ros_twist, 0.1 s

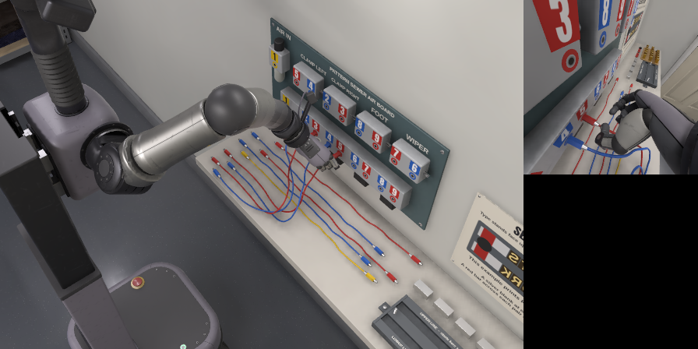R 528 -270 170, 55 16 -82, -2 -98 -21, 10, tips 15 23 90, 15 56 91, 6 36 62, -8 34 56. Base. Camera -143 -952 1269, 36 52 -77, 80 -60 -4

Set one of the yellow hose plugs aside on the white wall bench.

twist: {linear: {x: -0.110, y: -0.130, z: 0.036}, angular: {x: -0.12, y: 0.05, z: -0.60}}
gripper: {position: 0.010}
thumb: {thumb_x: 0.000, thumb_y: 0.000, thumb_z: 0.000}
index: {index_x: 0.000, index_y: 0.000, index_z: 0.000}
middle: {middle_x: 0.000, middle_y: 0.000, middle_z: 0.000}
ring: {ring_x: 0.000, ring_y: 0.000, ring_z: 0.000}
cmd_vel: {linear: {x: 0.000, y: 0.000}, angular: {z: 0.00}}
